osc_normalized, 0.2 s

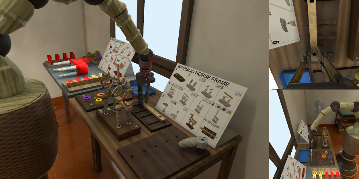R 704 37 769, -1 0 -100, -100 3 1, 25. Base. Camera 109 -818 1320, 48 77 -42, 86 -52 2

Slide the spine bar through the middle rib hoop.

[-0.001, 0.003, 0.066, 0.000, 0.000, 0.000, 1.00, 0.000, 0.000, 0.000]
